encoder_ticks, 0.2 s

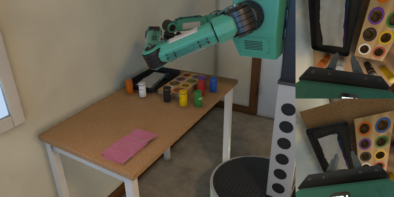R joints 67 21 -76 85 64 -91 -30, 646 -70 149, 9 0 -100, -100 1 -9, 41. L joints 65 25 -73 87 62 -92 -32, 646 97 149, 10 1 -100, -100 0 -10, 41. Torso joints 727. Base. Camera -384 1521 779, 55 -72 -43, -81 -58 -8
2815,2292,1185,3014,2774,1014,1711,41,2790,2330,1220,3040,2754,1000,1679,41,727,0,0,2048

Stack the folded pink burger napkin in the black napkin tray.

2815,2291,1185,3014,2774,1014,1712,41,2790,2332,1221,3041,2754,1001,1679,41,727,-3,30,2048
